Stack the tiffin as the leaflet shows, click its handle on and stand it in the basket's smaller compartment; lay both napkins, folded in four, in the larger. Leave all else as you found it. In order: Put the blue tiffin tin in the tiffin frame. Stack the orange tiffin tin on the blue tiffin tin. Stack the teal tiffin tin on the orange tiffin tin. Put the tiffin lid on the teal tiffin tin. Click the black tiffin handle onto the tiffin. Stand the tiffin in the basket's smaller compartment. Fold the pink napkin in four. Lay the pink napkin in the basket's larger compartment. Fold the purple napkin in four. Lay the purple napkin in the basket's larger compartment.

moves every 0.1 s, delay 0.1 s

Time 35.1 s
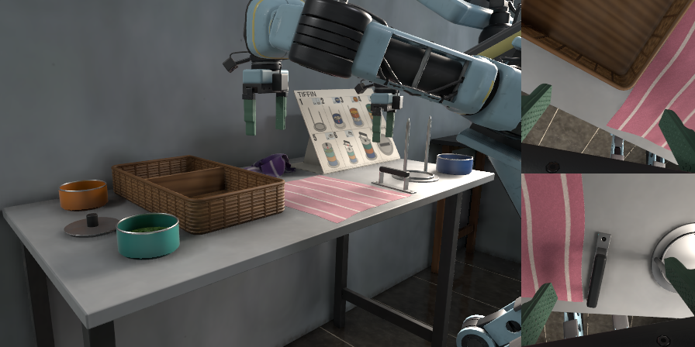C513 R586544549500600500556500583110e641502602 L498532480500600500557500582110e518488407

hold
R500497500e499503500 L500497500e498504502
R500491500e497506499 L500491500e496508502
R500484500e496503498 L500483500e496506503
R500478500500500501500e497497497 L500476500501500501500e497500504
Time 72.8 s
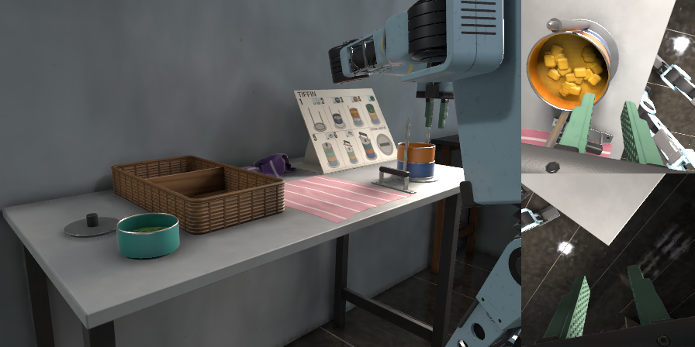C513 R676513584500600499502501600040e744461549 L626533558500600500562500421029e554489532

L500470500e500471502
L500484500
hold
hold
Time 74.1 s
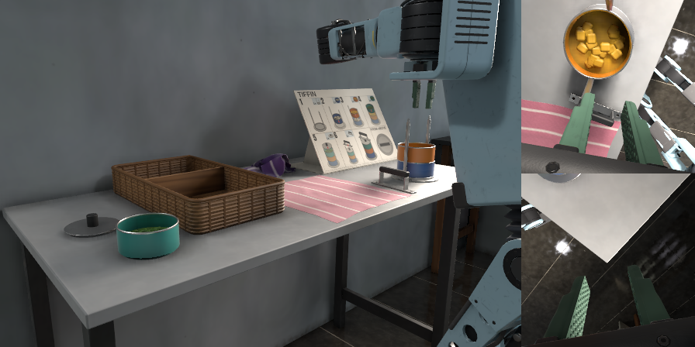C513 R661513587500600499495501600040e734461555 L613525557500600500567500426029e545481528

B510524541
B511527546
B512530551
B512533555
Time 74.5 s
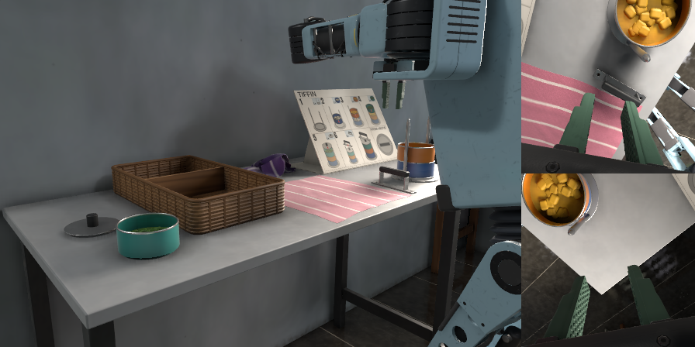C513 R628514590500600499481501598040e702461571 L585525554500600500577500437029e520481513

B513535558
B513537560
B514538563
B514539564
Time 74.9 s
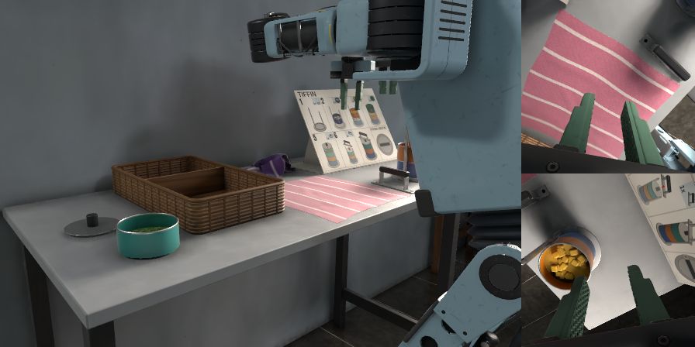C513 R588513587501600499463501593040e664461581 L552525543500600500587500452029e495481492

B514540566
B515540567
B515540567
B515540566
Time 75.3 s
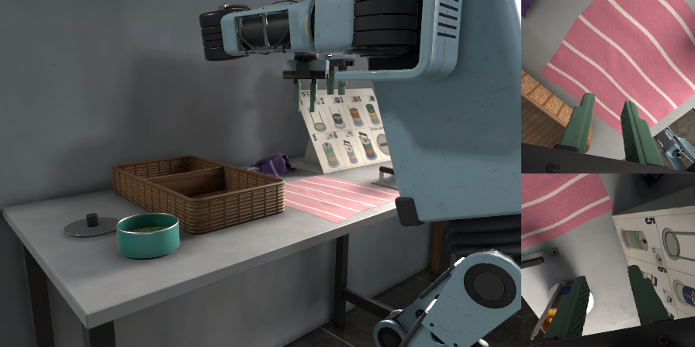C513 R550513577501600499448501585040e632461585 L522525528500600500595500467029e478481472

B514540565
B514538564
B513537562
B513535559
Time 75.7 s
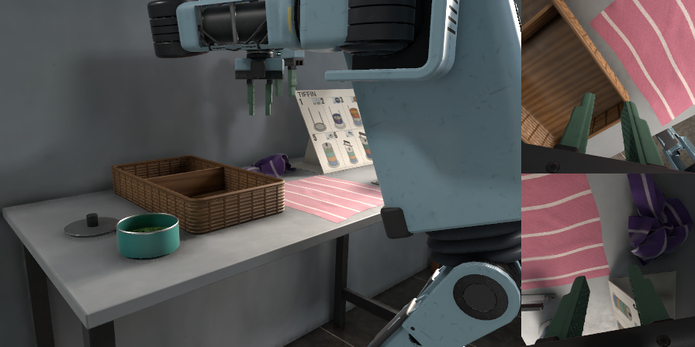C513 R506513556501600500430501572040e579461580 L489525502500600500599500489029e457481433

B512534555
B512531552
B511528547
B510526543
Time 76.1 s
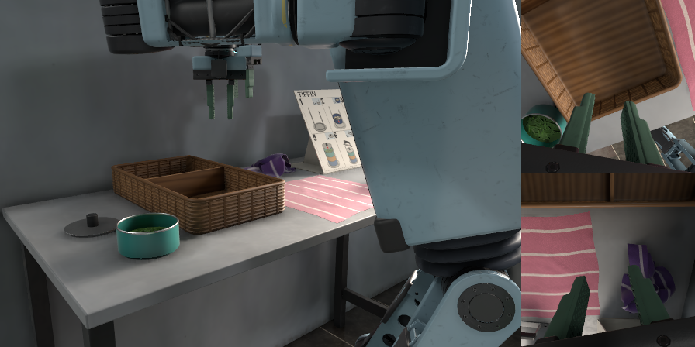C513 R481513538501600500421501561040e553461573 L472525482500600500600500503029e450481412

B509523538
B508520533
B507516528
B505512522
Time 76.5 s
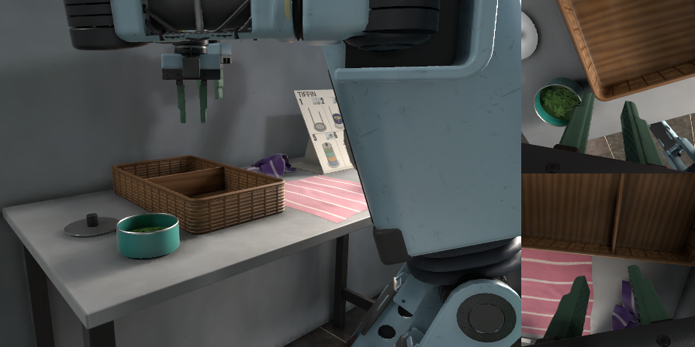C513 R463513521501600500415501552040e530461563 L460525464500600500599500514029e446481391

B504509516
B502506509
hold
hold
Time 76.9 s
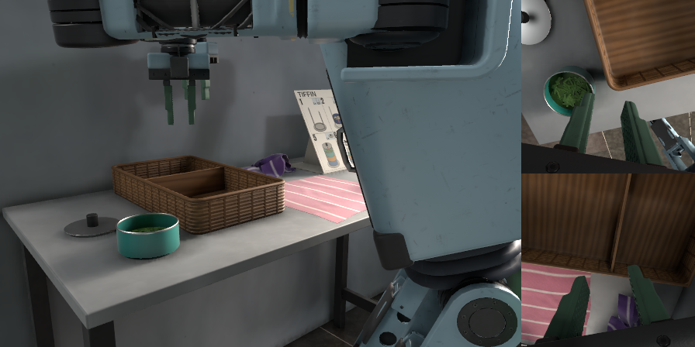C513 R456513514501600500413501549040e520461558 L456525457500600500598500518029e445481382

hold
hold
hold
R499501499500500500510 L500501498
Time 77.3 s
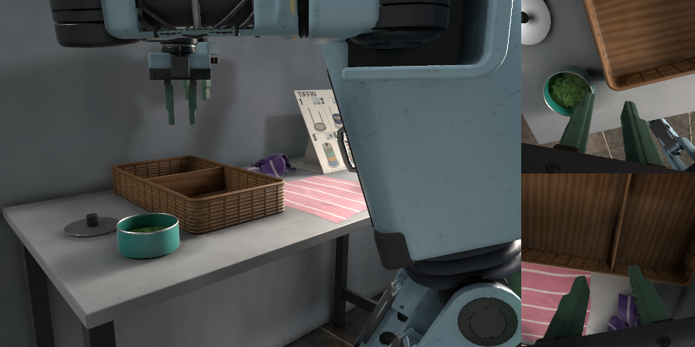C513 R457513515501600500413501549040e520461558 L456525458500600500598500518029e445481383

R496504495 L500505494500502500500
R490508489500501500500 L500512488500503500500
R481515479500503500500 L500522477500506500500
R474522470501503501500 L500530466500508500500
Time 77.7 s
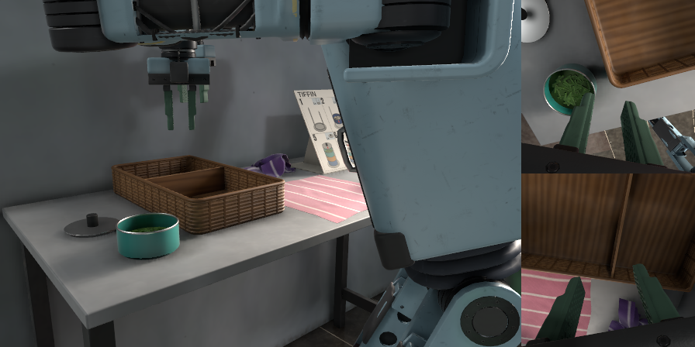C513 R454516511501600500413501550050e517461557 L457528454500600500599500514029e444482380

R470527464501503501500 L499536459500510500500
R468528462500504501500e462506470 L500538458500510500500
R467530462500505501500e462508466 L501537460500510499500
R466529462500504501500e463512463 L501533464500510499500
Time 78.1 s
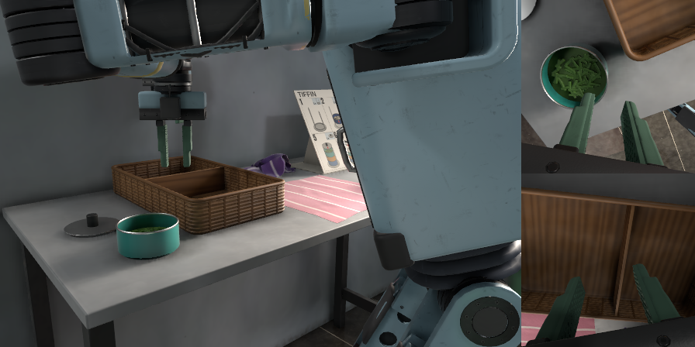C513 R439529494501600500417500556050e497465543 L456545435500600500600500498029e444493359

R467529461500504501500e465516461 L500525472500507500500
R467529461500504501500e468516458 L500516482500504500500
R467529462500504501500 L500508492
R467529463500504501500
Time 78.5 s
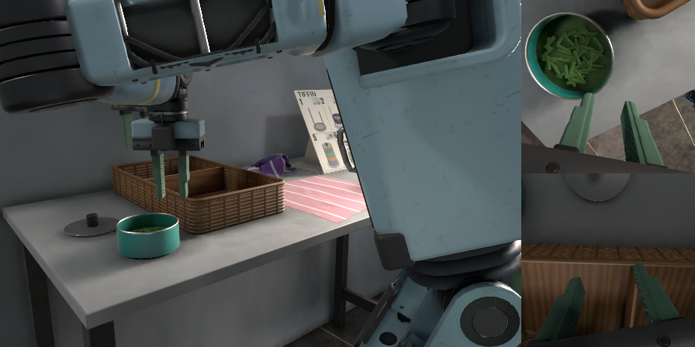C513 R426540480501600500420501560050e486470530 L456553426500600500600500491029e445497350

R468528464500504501500 L500500500
R471524467500503501500
R479517475500502501500
R486511484500502501500
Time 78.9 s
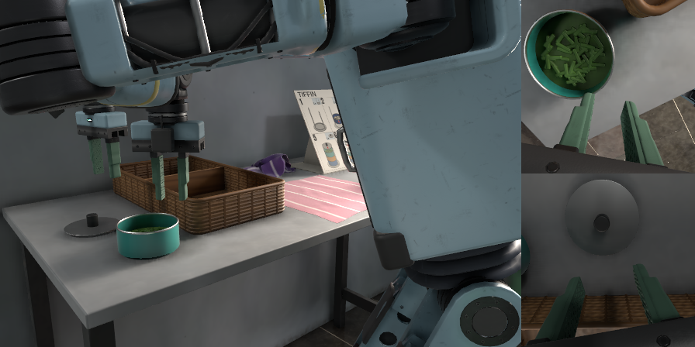C513 R413551465501600500423501564050e476480510 L456553426500600500600500491029e445497350

R493505494
hold
hold
hold
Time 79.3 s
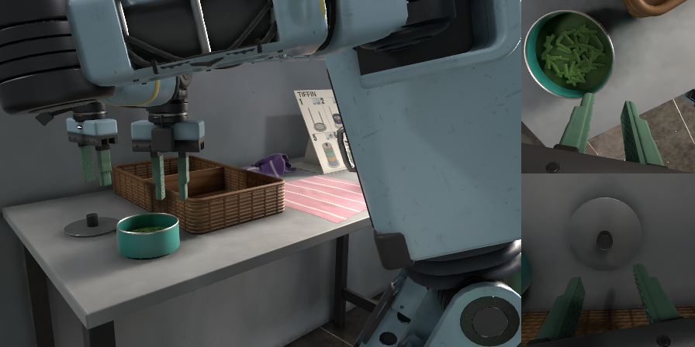C513 R410553463500600500424500565050e474483503 L456553426500600500600500491029e445497350

R498505498500500500495 L500504502
R497510496 L500509505
R495519494 L500515509500501500500
R493524493 L500520512
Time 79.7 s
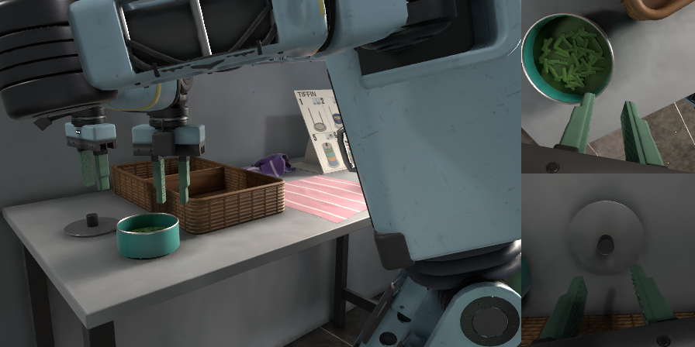C513 R410556461500600500424500565045e474485501 L456556428500600500600500490029e445498351

R494529492500499501500e498516480 L500524511
R495527494 L500524508
R497524497 L500521504500500501500
R499520499 L500518502e501505504
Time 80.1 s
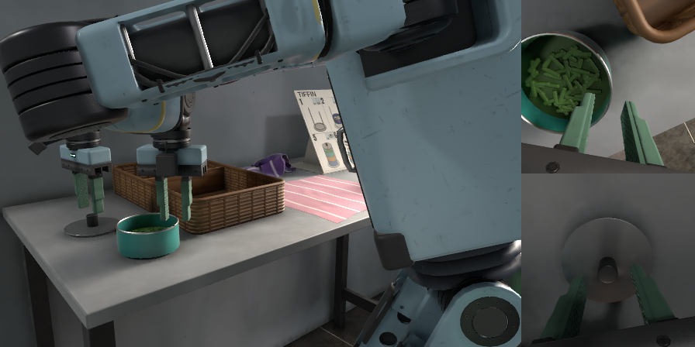C513 R407569459500600500424500565045e473494492 L456567432500600500599500490029e446505356

R500514499 L500513501
R500509500 L500508500
R500504500
L500501500
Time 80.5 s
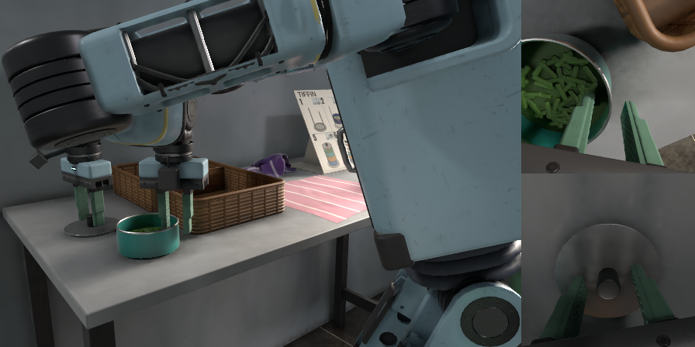C513 R407574459499600500424500565045e474496490 L457571432500600500599500490029e447505356

hold
hold
R500500500500500500460 L500500500500500500472
R500500500500500500460
R500500500500500500463
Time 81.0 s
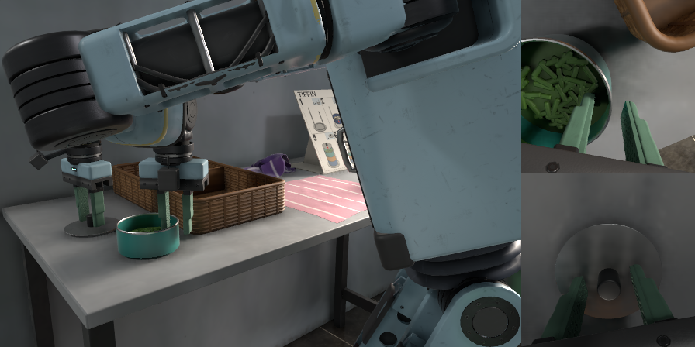C513 R407574459499600500424500565030e474496490 L456571432500600500599501490021e447506356

hold
hold
hold
hold
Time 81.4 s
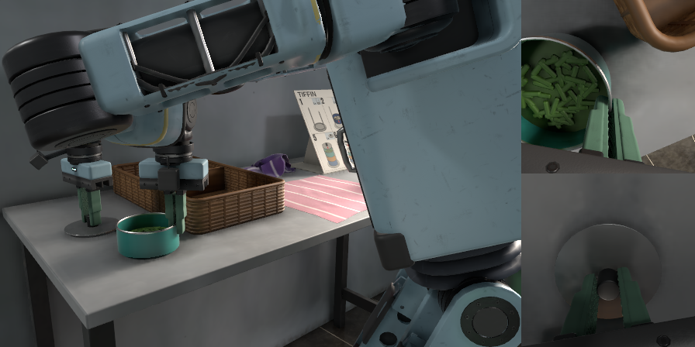C513 R407574459499600500424500565021e474496490 L457571432500600500599500490004e447506356

hold
R500496500 L500496500
R500489501 L500492500
R500477503 L500482500
R502466506 L500474500
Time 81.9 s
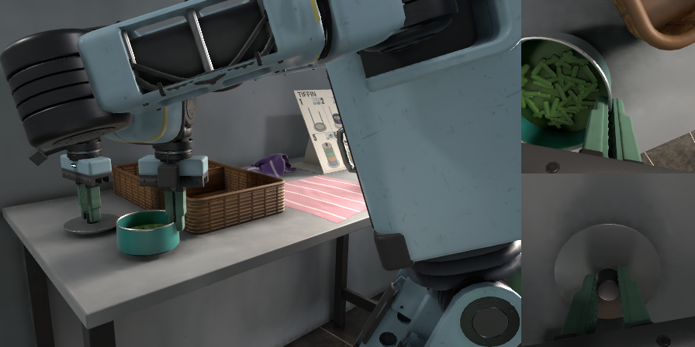C513 R407569459499600500424499565021e473493493 L457567432500600500599500490004e446504356

R504456509e499470521 L499464500
R507451513500499499500e501466525 L498459499
R512452519500495499500e505467532 L494456496500498500500
R518458526500491499500e509472540 L489458492499495500500
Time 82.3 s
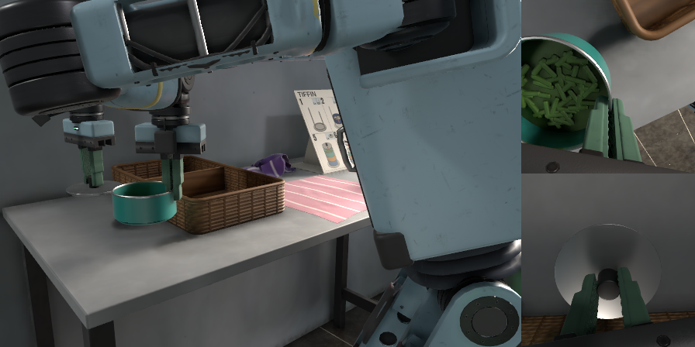C513 R409551463499600500423499563021e474483501 L456553432500600500600500490004e445498356

R524462534500487499500e515473547 L481457488500493500500
R530468539500483498500e520477550 L476460485500491500500
R532469542500480498500e525479550 L473459483500490500500
R533470542500480498500e529482548 L473460482500490501500
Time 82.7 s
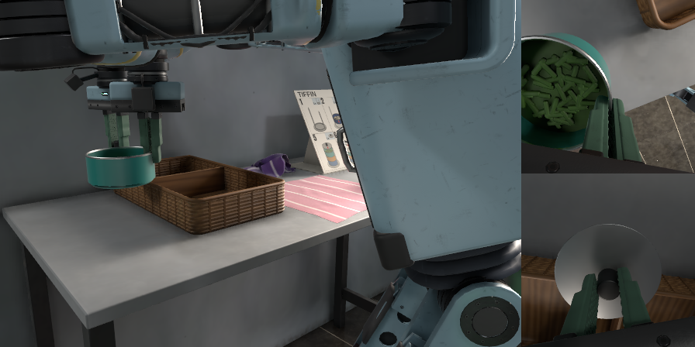C513 R421536478500600500411500545021e481472520 L447535426501600500600499502003e444488350

R533470542500480499500e532484545 L474462483500490501500
R533471542500480499500e534488542 L477467484499491500500
R531471541499481499500e534488536 L482474489500494500500
R528474537499483498500 L488484493500496501500
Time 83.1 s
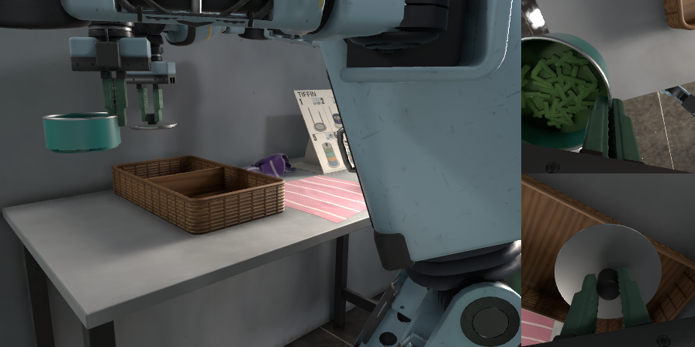C513 R435523495499600501402499517021e494465540 L436520419501600500599499515003e445480345

R521480528500487499500 L494491496
R514488518500491499500
R506494509
hold
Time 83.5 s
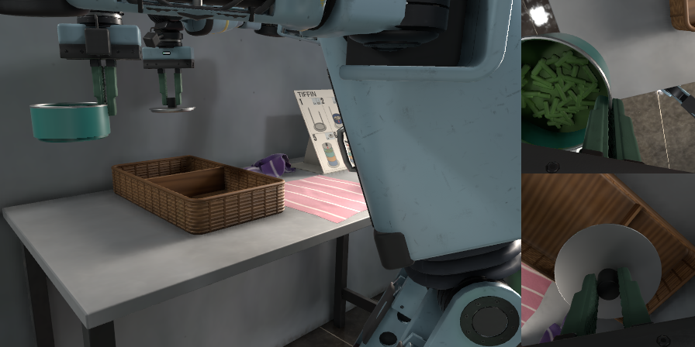C513 R443516506500600500400500500021e506462550 L434517418500600500598500518003e445477344

hold
hold
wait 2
B499499498
B498497494
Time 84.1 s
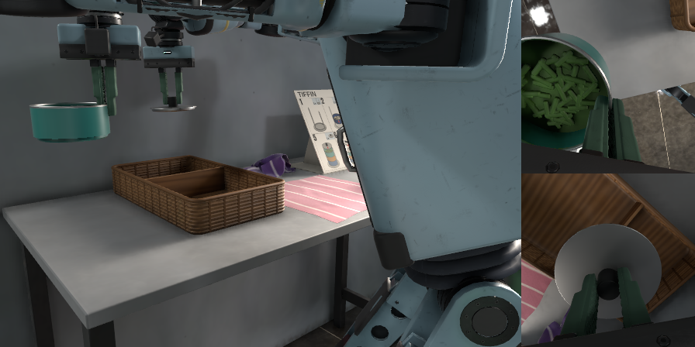C513 R443516506500600500400500500021e507462550 L434517418500600500598500518003e445477344

B497493489
B496489483
R501500501500499500500 B494486476
B492482470
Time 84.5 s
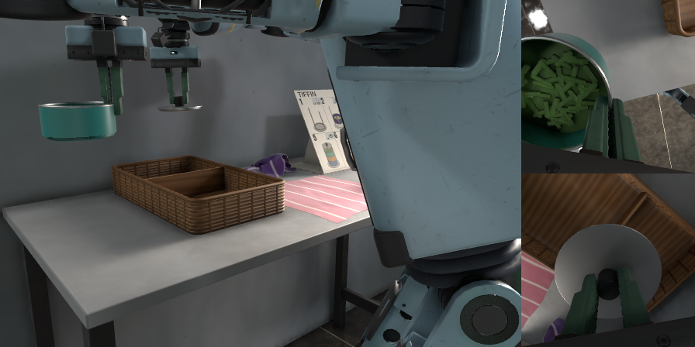C513 R449516513500600500400500504021e516462556 L436517426500600500599500514003e444477353

B490479465
B489476460
B488474455
B486471451
